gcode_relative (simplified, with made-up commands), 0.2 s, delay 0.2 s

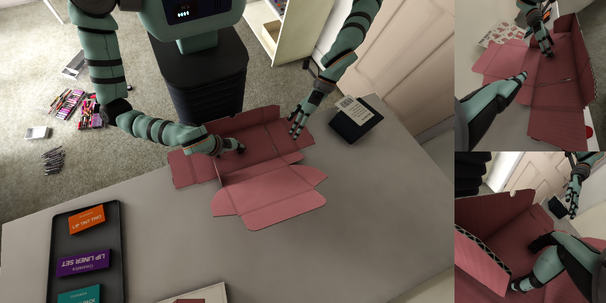R 391 -31 814, 0 1 -100, 7 100 1, 63, tips 12 0 104, 18 76 105, 3 76 105. L 389 231 880, -1 0 -100, -64 77 0, 25, tips 46 -87 62, 22 -120 81, 4 -128 85. Base. Camera 656 -141 1473, -38 15 -91, 36 93 0

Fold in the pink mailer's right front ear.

T1 G91 G1 X0.0 Y0.0 Z0.0 A0.0 B0.0 C0.0 S48.2
T1 M100 (thumb) 0.0 -1.1 0.0
T1 M100 (index) 0.0 0.9 0.1
T2 G91 G1 X0.0 Y0.0 Z0.0 A0.0 B0.0 C0.0 S27.6
T2 M100 (thumb) 10.1 7.2 4.9
T2 M100 (index) -0.9 4.1 5.1
T2 M100 (middle) 0.1 2.0 3.1
